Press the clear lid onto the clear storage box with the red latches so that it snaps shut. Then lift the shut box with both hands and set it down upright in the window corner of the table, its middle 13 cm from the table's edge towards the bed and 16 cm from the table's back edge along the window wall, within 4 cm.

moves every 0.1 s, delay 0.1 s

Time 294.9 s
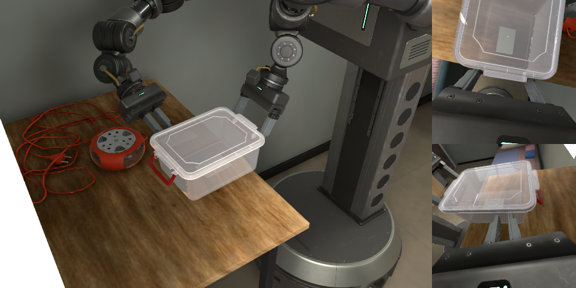C540 R473658452565550443434500425016e463605545 L517660457459587472444500583091e540558435

R500480500 L500480500
L500492499
L500499500500500501500
hold
hold
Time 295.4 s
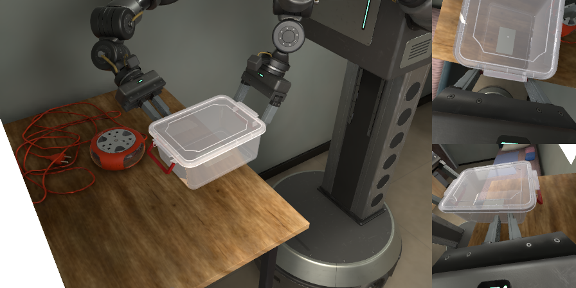C540 R472651452565550443434500425016e462601547 L517653458459587472444500583091e543549435

R499499495499504499500 L498499494499501501500
R496500489499508499500 L495500487
R492501483498511499500 L491500480499502501500
R490500479498514498500 L489500475500503501500
R488499476497517497500 L487499471500503501500
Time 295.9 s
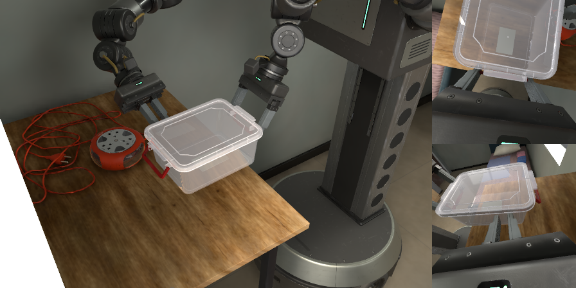C540 R470651448559548435426500433016e462604548 L515653452458587473446500584091e545550430

R487499474496520497500 L486499469500504501500
R486500474496520498500 L485499468499504501500
R484500475496520498500 L485499468499504501500e519506467
R484500474496520499500 L485499467499504501500e520505469
R485500475496520499500 L485499467499504501500e520505471
